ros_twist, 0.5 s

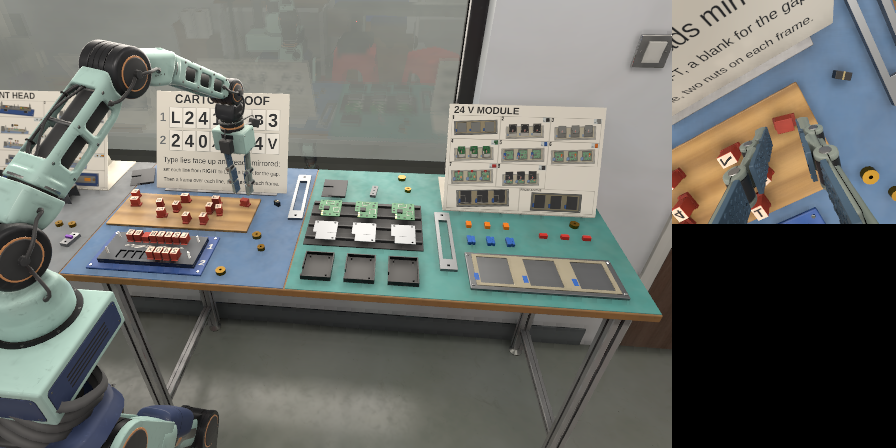R 630 -185 66, 1 -1 -100, -24 -97 0, 31. Base. Camera -456 -591 746, 80 10 -59, 11 -99 -2

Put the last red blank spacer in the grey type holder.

twist: {linear: {x: 0.001, y: -0.001, z: -0.058}, angular: {x: 0.00, y: 0.00, z: 0.00}}
gripper: {position: 0.013}
cmd_vel: {linear: {x: 0.000, y: 0.000}, angular: {z: 0.000}}
